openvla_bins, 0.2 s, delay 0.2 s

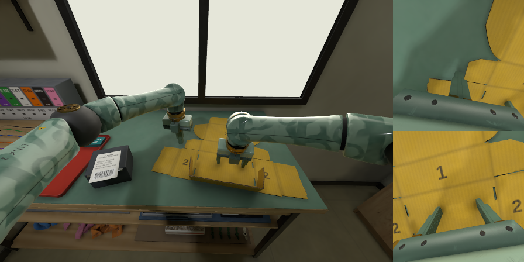R 130 120 562, 5 61 79, 98 12 -15, 80. L -69 42 647, 6 79 61, 98 8 -20, 0. Base. Head 14 38. Camera 457, 0 -79 -62

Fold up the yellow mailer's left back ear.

128 128 128 128 128 128 185 131 130 129 128 128 128 0 128 128 128 128 128
